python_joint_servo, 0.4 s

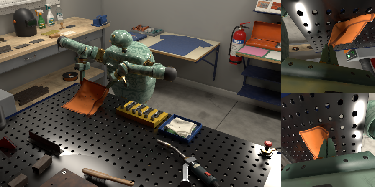R joints 142 51 -99 133 -105 101 -41, 427 -174 129, 23 5 -97, -97 0 -23, 2. L joints 135 53 -99 132 130 -59 168, 420 68 137, 9 -62 -78, 96 -16 24, 3. Torso joints 173. Base. Camera 1786 1235 1026, -74 -49 -47, -56 83 1
right.servo_j([2.484, 0.883, -1.724, 2.321, -1.828, 1.765, -0.710])
right.gripper.move(0.002)
left.servo_j([2.355, 0.919, -1.728, 2.305, 2.272, -1.027, 2.934])
left.gripper.move(0.003)
torso.move(0.173)
base.move(0.000, 0.000, 0.000)

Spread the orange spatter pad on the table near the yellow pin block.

right.servo_j([2.470, 0.892, -1.719, 2.342, -1.817, 1.759, -0.693])
right.gripper.move(0.000)
left.servo_j([2.343, 0.927, -1.733, 2.325, 2.270, -1.019, 2.933])
left.gripper.move(0.000)
